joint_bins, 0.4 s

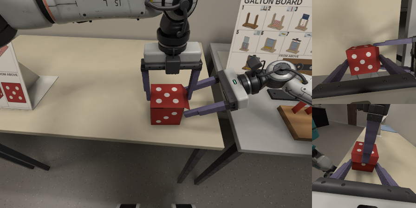R joints 51 58 -60 100 -51 57 -73, 446 -100 67, 0 90 -44, 100 0 0, 89. L joints 104 5 -97 82 -75 85 76, 447 -41 97, 0 -2 -100, 0 -100 2, 118. Torso joints 271. Base. Head 0 52. Camera 145 0 433, 62 0 -78, 0 -100 0

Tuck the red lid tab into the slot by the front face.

128 128 128 128 128 128 128 177 128 128 128 129 128 128 129 202 128 128 128 128 128 128
